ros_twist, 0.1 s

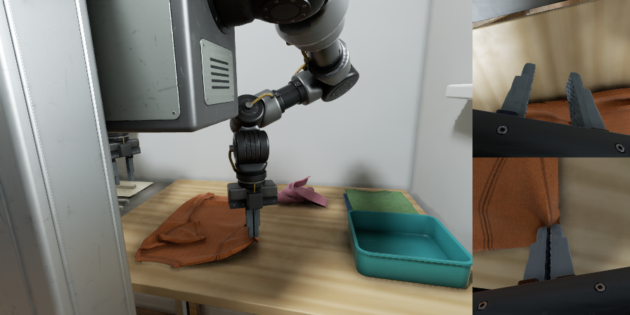R 278 -158 58, 0 0 -100, 39 -92 0, 2. L 369 270 143, 0 0 -100, 91 -42 0, 36. Base. Camera -300 -298 388, 93 28 -24, 28 -96 -5

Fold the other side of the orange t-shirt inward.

right_twist: {linear: {x: -0.004, y: 0.043, z: 0.060}, angular: {x: 0.00, y: 0.00, z: -0.09}}
right_gripper: {position: 0.000}
left_twist: {linear: {x: 0.000, y: 0.000, z: 0.000}, angular: {x: 0.00, y: 0.00, z: 0.00}}
left_gripper: {position: 0.036}
cmd_vel: {linear: {x: 0.000, y: 0.000}, angular: {z: 0.00}}
